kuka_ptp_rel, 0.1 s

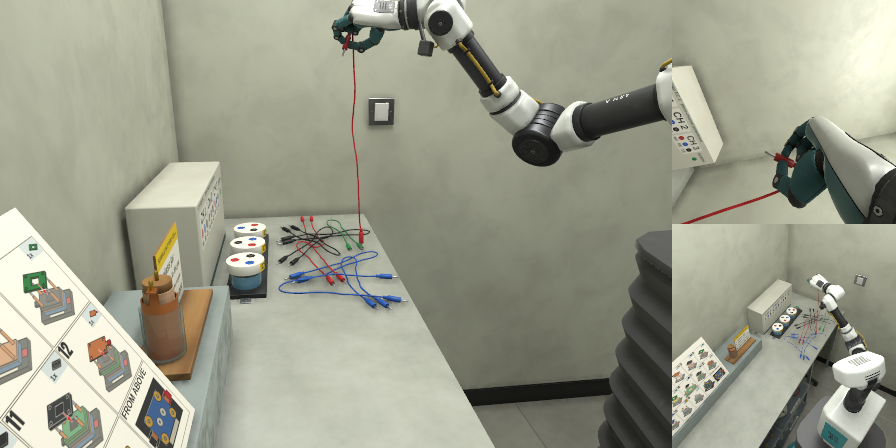R joints 42 53 100 29 -61 -25, 569 -561 537, 58 -62 -53, 81 36 47, 0, tips 18 34 106, 19 54 108, 6 45 62, -10 44 56, -22 42 50. Torso joints 452. Base. Camera 522 536 512, 5 -94 -33, -100 -6 0

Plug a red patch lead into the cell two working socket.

GRIP(0.0)
